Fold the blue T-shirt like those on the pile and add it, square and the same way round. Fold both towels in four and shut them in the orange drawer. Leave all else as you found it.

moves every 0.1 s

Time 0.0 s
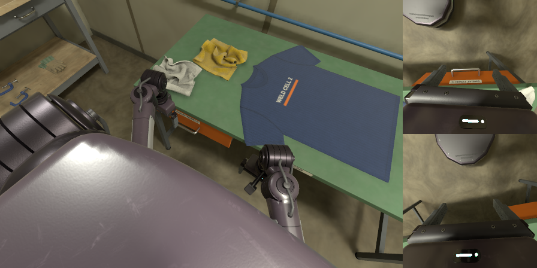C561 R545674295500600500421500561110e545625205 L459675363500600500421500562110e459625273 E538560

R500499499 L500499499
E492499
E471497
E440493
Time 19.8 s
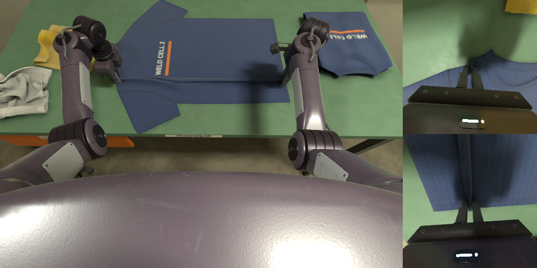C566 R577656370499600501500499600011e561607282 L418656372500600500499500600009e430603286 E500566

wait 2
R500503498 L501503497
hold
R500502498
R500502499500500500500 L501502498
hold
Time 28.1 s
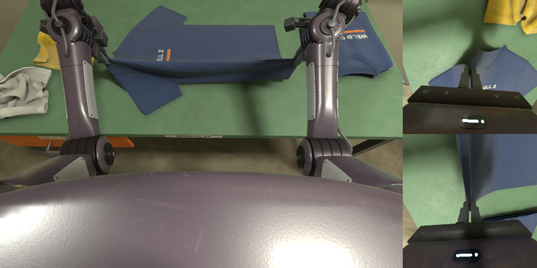C566 R577627369500598519500481598005e566609277 L418627370500598518500482598005e433609278 E500566

R500465495512500500500 L499465493513500500500
R500466494513500500500 L500466493513500500500
R501466493513500500500 L500466493513500500500
R500466493513500500500 L500466492513500500500e503504495
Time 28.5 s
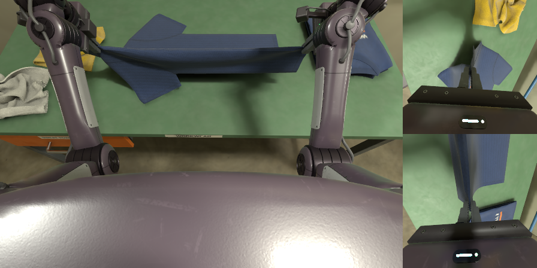C566 R577612367500593538500462593005e566611274 L418612368500593537500463593005e436612275 E500566

R500465493513500500500 L500465491513500500500
R500466492513500500500 L499465491513500500500
R500465492514500500500 L500465492514500500500
R500465491515500500500 L500465491515500500500
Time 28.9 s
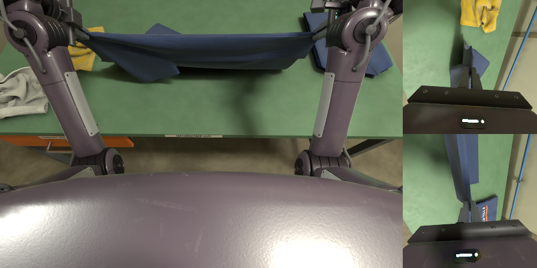C566 R577596364500583556500444583005e565613272 L418596364500583555500445583005e439613273 E500566

R500465490515500500500 L500465490515500500500
R500465490515500500500 L500465490515500501500
R500466490514500500500 L500466490514500500500
R500470490512500500500 L499470490513500500500
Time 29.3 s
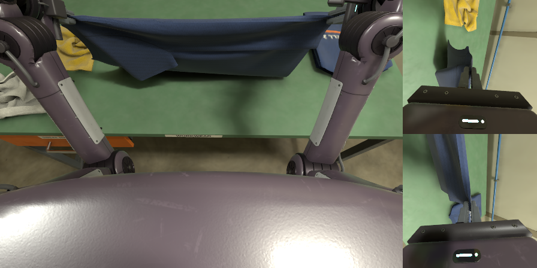C566 R577581360500568573500427568005e560614270 L418581360500569573500427569005e446614272 E500566

R500475491511500500500 L500475491511500500500e508499499
R500482493508500500500 L500482493508500500500e503500499
R500487495506500500500 L499487495506500500500e504499501
R500492497 L499493497e503499501
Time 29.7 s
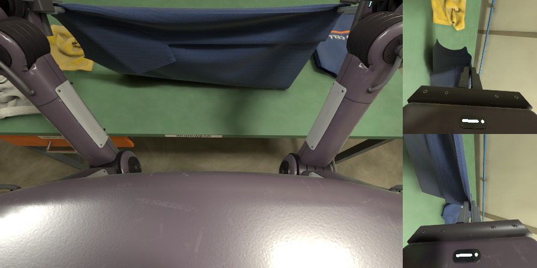C566 R577573357500558582500418558005e556615270 L418573358500558581500419558005e449614271 E500566

Le501499501
L500499499
hold
hold
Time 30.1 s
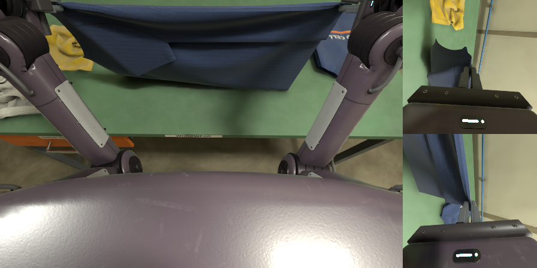C566 R577572357500557582500418557005e556615270 L418572357501558581500419558005e449614271 E500566

hold
hold
hold
hold
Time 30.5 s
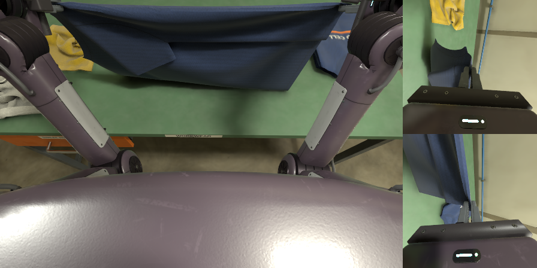C566 R577572357500557582500418557005e556615270 L418572357501558581500419558005e449614272 E500566

hold
hold
hold
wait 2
E500497
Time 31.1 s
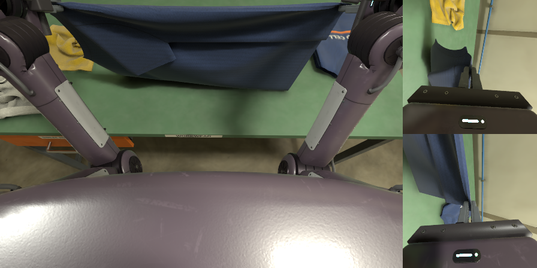C566 R577572357500558582500418558005e556615270 L418572357501558581500419558005e449614272 E500566

E500481
E500459
E500444
E500450
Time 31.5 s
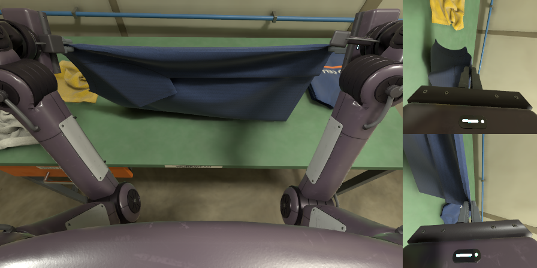C557 R577576355500558582500418558005e556618268 L418576355501558581500419558005e449617269 E500556

hold
hold
hold
hold
hold
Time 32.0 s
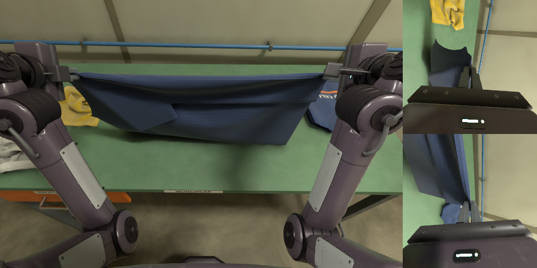C552 R577577354500558582500418558005e556620267 L418577354501558581500419558005e449618268 E500552

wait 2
R500498499 L500498498
R500494499e498495501 L500494498e500495500
R500489499e497489500 L500488499e500489500
R500484498e498484500 L499484499e500484499
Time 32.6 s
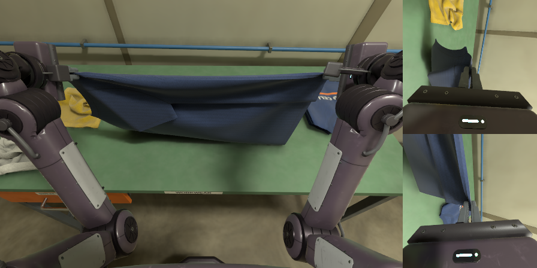C552 R577577354500558582500418558005e556620267 L418577354500558581500419558005e449619268 E500552

R500480498e500480501 L499480498e500481500
R500475498e502478503 L500475498e498478502
R500473499e503477505 L500473499e497477504
R500476499e501478503 L500476499e498479502
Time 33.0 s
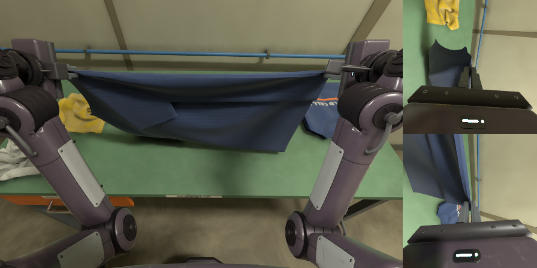C552 R577575354500558582500418558005e557620268 L418575354500558581500419558005e448619269 E500552

R500479499e499479501 L500479499e500480500
R500479499e498479501 L499480499e500480499
R500478498e499479501 L499479499e500479500
R500478498e499479501 L500478498e500479500
